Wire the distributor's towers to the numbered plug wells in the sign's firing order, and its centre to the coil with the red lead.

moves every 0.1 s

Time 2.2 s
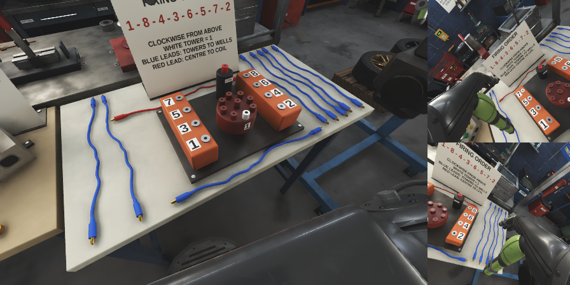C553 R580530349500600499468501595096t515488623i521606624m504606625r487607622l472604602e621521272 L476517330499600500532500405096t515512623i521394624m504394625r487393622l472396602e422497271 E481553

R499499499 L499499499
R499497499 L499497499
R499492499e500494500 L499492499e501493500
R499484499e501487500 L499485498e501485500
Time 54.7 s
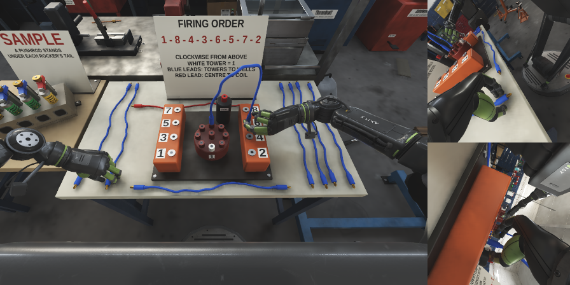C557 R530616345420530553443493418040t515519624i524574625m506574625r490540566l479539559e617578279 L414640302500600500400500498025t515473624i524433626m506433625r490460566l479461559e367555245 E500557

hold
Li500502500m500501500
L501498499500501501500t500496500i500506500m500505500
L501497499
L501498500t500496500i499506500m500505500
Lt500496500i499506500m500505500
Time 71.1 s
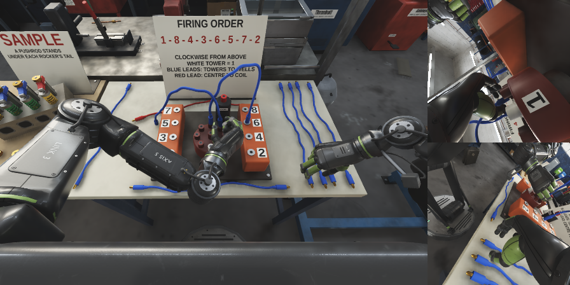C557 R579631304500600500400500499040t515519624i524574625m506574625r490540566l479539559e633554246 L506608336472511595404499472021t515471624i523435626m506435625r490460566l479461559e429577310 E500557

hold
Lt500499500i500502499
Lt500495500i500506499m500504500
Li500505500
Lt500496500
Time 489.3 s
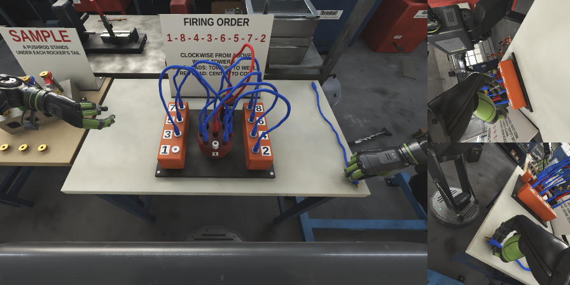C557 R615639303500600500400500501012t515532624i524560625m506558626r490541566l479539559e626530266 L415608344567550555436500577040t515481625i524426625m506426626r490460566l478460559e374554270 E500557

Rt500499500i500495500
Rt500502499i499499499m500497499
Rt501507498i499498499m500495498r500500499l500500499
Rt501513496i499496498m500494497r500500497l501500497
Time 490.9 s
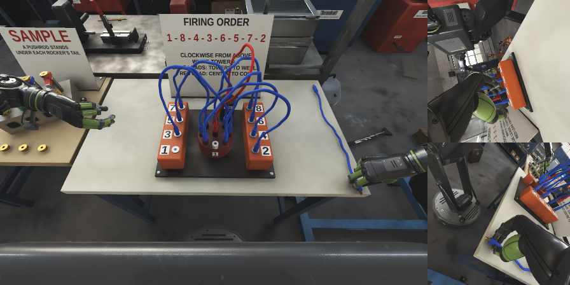C557 R615638296500600501400500501009t515534624i524558625m506557625r490541557l479540552e627528261 L415608344567550555436500577040t515481625i524426625m506426626r490460566l478460559e374554270 E500557

R500499470
R500499477
R500499485
R500499493
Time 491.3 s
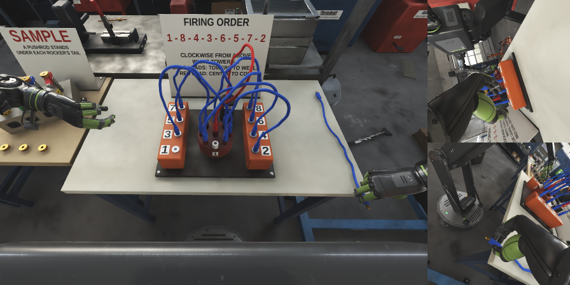C557 R615638286499600501400499500009t515534624i524558625m506557625r490542556l478541551e628525257 L415608344567550555436500577040t515481625i524426625m506426626r490460566l478460559e374554270 E500557

hold
hold
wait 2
Rt500506498i500498499m500497498
R500500499t501500500i500499500m500499500
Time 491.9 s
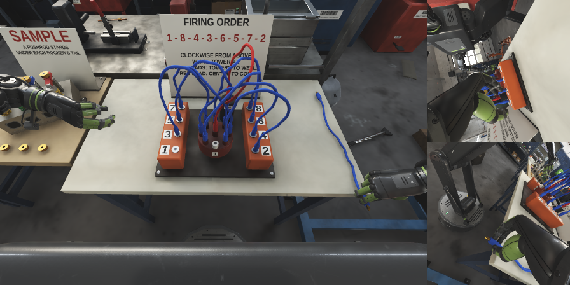C557 R615638286499600500400499500009t515533624i524558625m506557625r490542556l478541551e628525256 L415608344567550555436500577040t515481625i524426625m506426626r490460566l478460559e374554270 E500557

R501502499499501500500t500498500i500502500m500502500
R501504500498502500500t500496500i500504500m500504500
R501504500497502500500t500491500i500511500m500513500r500499502l500499501
R501503500498502500500t500492500m500511500l501497503
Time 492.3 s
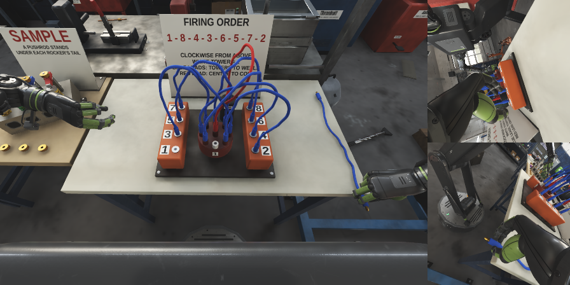C557 R615640286499600498400499502014t515530624i524560625m506560625r490542556l478541551e628527257 L415608344567550555436500577040t515481625i524426625m506426626r490460566l478460559e374554270 E500557

R500501500499501500500t500495500r500499506l501498505
Rt500499500m500502500r500499504l501499503
Rl500500502
Rr500500502l500500502
hold
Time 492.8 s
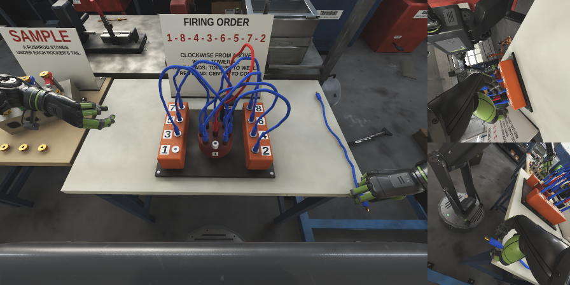C557 R616640286499600496400499503030t515524624i524569625m506570626r490540562l478539556e628527258 L415608344567550555436500577040t515481625i524426625m506426626r490460566l478460559e374554270 E500557

Rr500500502
Rr500500502l501500502
Rr500500502
Rt500504500i500496500m500494500r500500502l501500502
R501500499499499500500
R503500498498499500500t500504500i500496500r500500501
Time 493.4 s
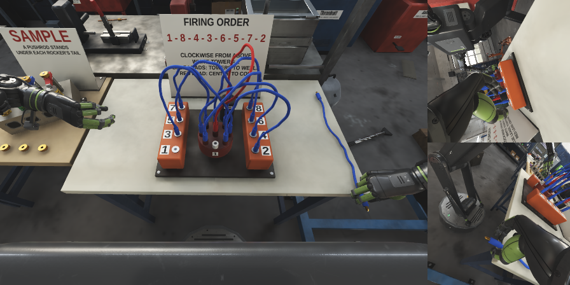C557 R616641286499600495400500502023t515527624i524566625m506565626r490540566l479539559e628528258 L415608344567550555436500577040t515481625i524426625m506426626r490460566l478460559e374554270 E500557

Rt500504500i500496500m500494499
Rt500504500i500496500m500494500
Ri500496500
Rt500504500i500495500m500495500
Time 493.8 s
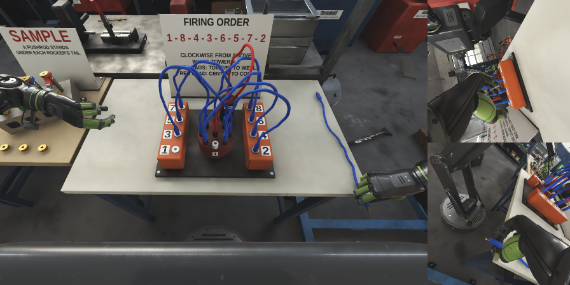C557 R616641286499600495400500502014t515531624i524561625m506559626r490540566l479539560e628528259 L415608344567550555436500577040t515481625i524426625m506426626r490460566l478460559e374554270 E500557

Rt500504500i500495500m500500499
Rt500499500i500495500
Ri500495500
Rt500506498i499498499m500495499
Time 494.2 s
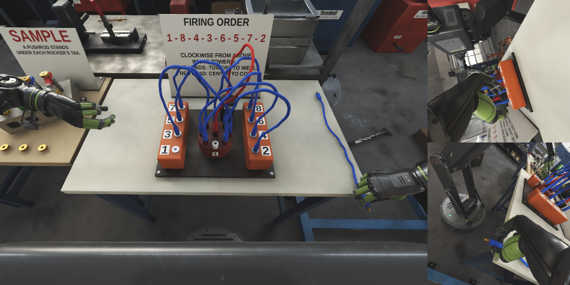C557 R616641286499600495400500502013t515530625i524557626m506560625r490540566l479539560e628528258 L415608344567550555436500577040t515481625i524426625m506426626r490460566l478460559e374554270 E500557

Rt501513496i499497498m500493498r500500497l500500498
Rt502518495i498496498m500492498l501500497
Ri499495498m500493497r500500497
Rt501514496i499494498r500500497l501501497
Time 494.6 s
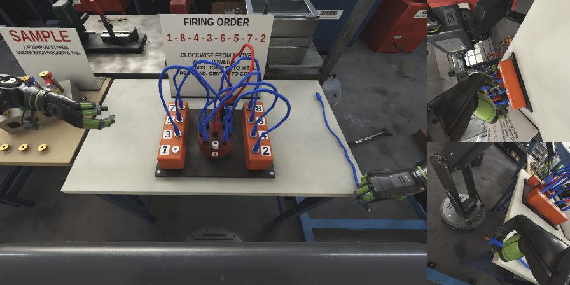C557 R616641286499600495400500502009t516534624i524558625m506559626r490540563l479539557e628528258 L415608344567550555436500577040t515481625i524426625m506426626r490460566l478460559e374554270 E500557

Rt501515495i499492497m499491496r500500497e498498505
Rt503529488i497485494m499484492l500500498e494494513
Rt506543476i496478489m498477486r500500497l500500498e490493522
R499499500500499500500t506544474i495477489m498477486l500500498e487493527
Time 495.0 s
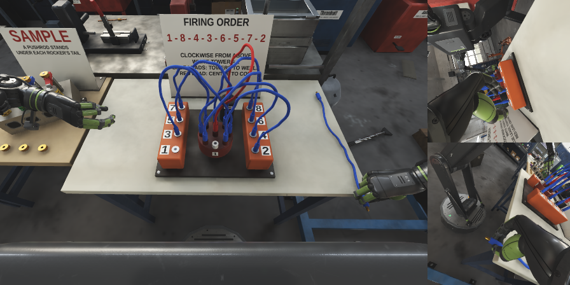C557 R616641286500600494400500502008t516535624i521558625m507558625r490540560l479539554e626526264 L415608344567550555436500577040t515481625i524426625m506426626r490460566l478460559e374554270 E500557

Rt506544473i496476488m497476485r500501497l500501498e485494529
R499500499m498477486l500501498e484496530
Rm497476486e483499530
Rr500501499l500501499e482501530
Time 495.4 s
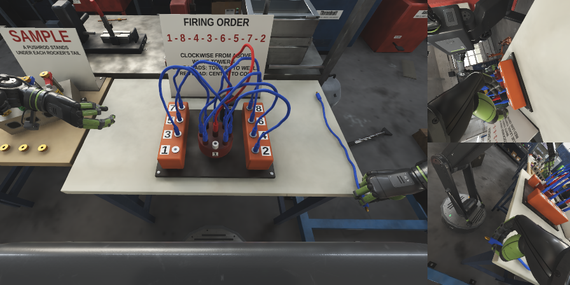C557 R616641286500600494400500502007t517535624i525557625m506558625r490541557l478540552e619524276 L415608344567550555436500577040t515481625i524426625m506426626r490460566l478460559e374554270 E500557

R499500499e480504531
R497497500e482501524
R489489501r499501499l500501499e489489507
R479482502501499501500e498479489
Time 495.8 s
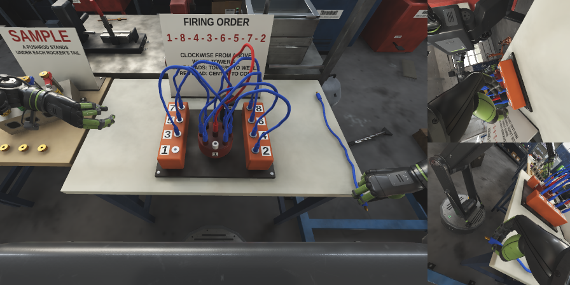C557 R613638286500600494400500502007t517535624i525557625m507558625r490542556l478542551e612523285 L415608344567550555436500577040t515481625i524426625m506426626r490460566l478460559e374554270 E500557

R469484503505497504500e508480476
R463490503508495507500e516489469
R460493503510494509500e517497472
R459496503512493509500
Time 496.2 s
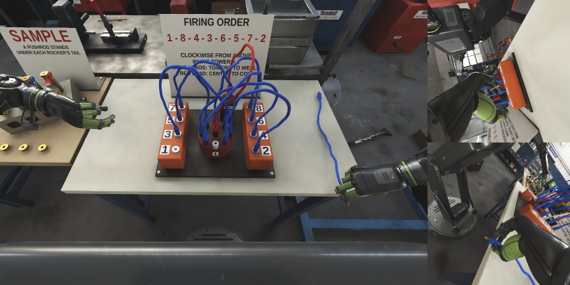C557 R596634289489599507401489493007t517535624i525557625m507558625r489542556l478542551e617517274 L415608344567550555436500577040t515481625i524426625m506426626r490460566l478460559e374554270 E500557

R460498503513494509500
R460498502513495509500
R460498501514496509500t504543474m497475484r500501500
R461499500514497509500
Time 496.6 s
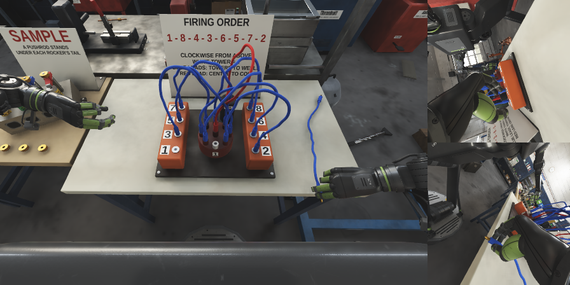C557 R578633290475593526404479483007t517535624i525557625m507558625r490543556l478542551e624521265 L415609344567550555436500577040t515481625i524426625m506426626r490460566l478460559e374554270 E500557

R461499501515497509500
R462498501515498509500
R463498500515499509500
R463499500515499508500e513537477
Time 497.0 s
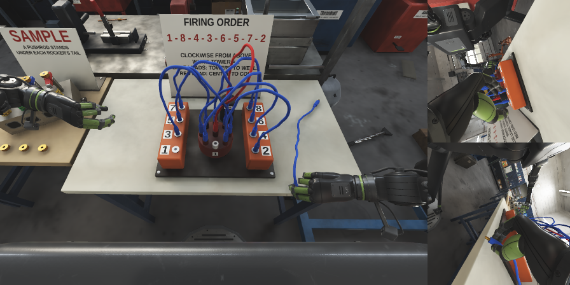C557 R560632292462581545408471475007t517535624i525557625m507558625r490543556l478542551e631534254 L415608344567550555436500577040t515481625i524426625m506426626r490460566l478460559e374554270 E500557

R462498500515500508500
R464497499514500508500
R473496499511500506500e504554455
R485498500508502503500e498546457
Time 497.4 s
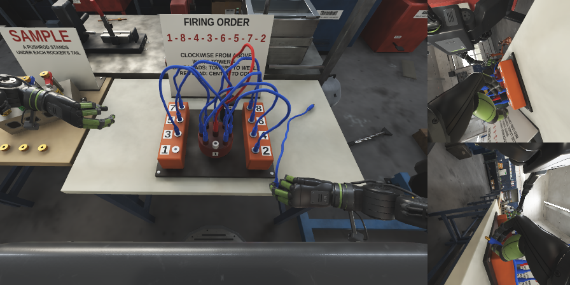C557 R546631293456567559410468470007t517535624i525557625m507558625r490543556l478542551e635555240 L415608344567550555436500577040t515481625i524426625m506426626r490460566l478460559e374554270 E500557

R488498501507502503500
R486498501507501503500
R480497501509502504500
R472496501512503505500
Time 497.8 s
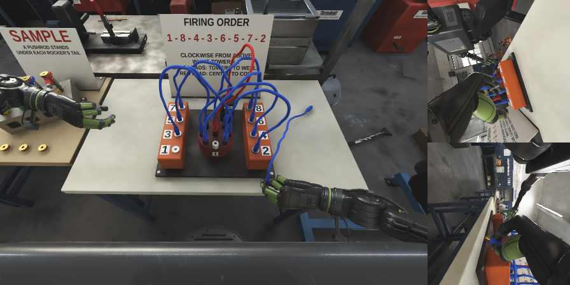C557 R538629295454557569411467469007t517535624i525557625m507558625r490543556l478542551e632569230 L415608345567550555436500577040t515481625i524426625m506426626r490460566l478460559e374554270 E500557

R466494502515504506500
R465492503516505506500
R466490503515506505500
R466488504515507504500
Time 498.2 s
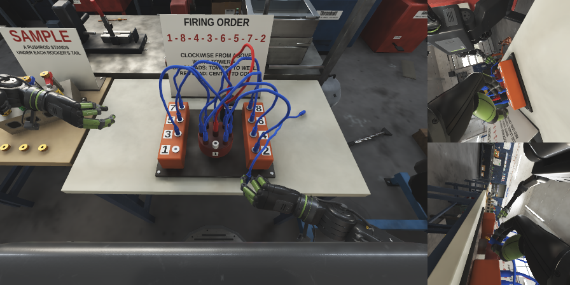C557 R525625297456538582411467468007t517535624i525557625m507558625r490543556l478542551e622589221 L415608345567550555436500577040t515481625i524426625m506426626r490460566l478460559e374554271 E500557

R467487506515508504500
R469485507514509503500
R471482509513510502500
R472479510512512501500
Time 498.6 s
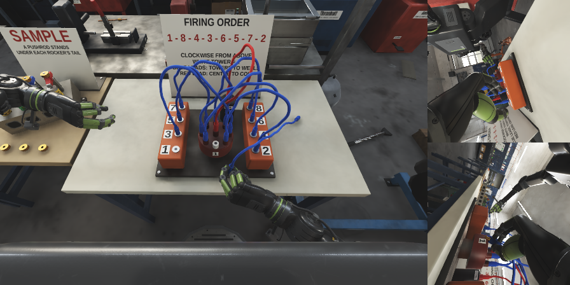C557 R510617302470515594408469476007t517535624i525557625m507557625r490543556l478542551e606607214 L415608345567550555436500577040t515481625i524426625m506426626r490460566l478460559e374554271 E500557

R474477512510513499500
R477474514508514497500t504543475i494477489m497475483
R482472516506515495500
R487471517504515493500
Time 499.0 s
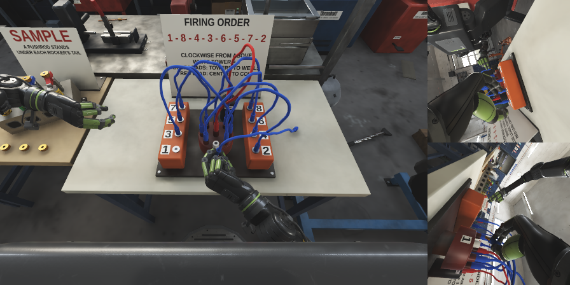C557 R502605309493505600403476494007t517535624i524558625m507557625r490543556l478542551e589619216 L415608345567550555436500577040t515481625i524426625m506426626r490460566l478460559e374554271 E500557

R491473517501515492500
R495475517498515491500
R498479515496513491500e468515536
R500484512495511491500e472510537
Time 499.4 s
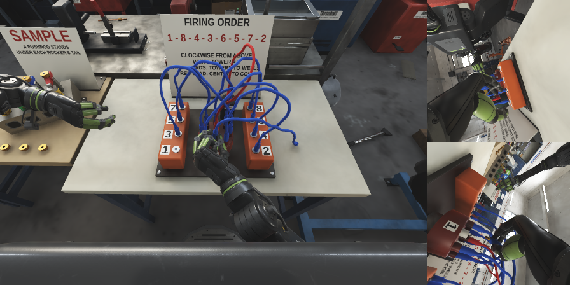C557 R500595316515508599402489515007t517535624i524558625m507557625r490543556l478542551e576627230 L415609345567550555436500577040t515481625i524426625m506426626r490460566l478460559e374554270 E500557

R501489510495509492500e477506535
R502495507495507493500e481504526
R502499504496505495500e485502514
hold
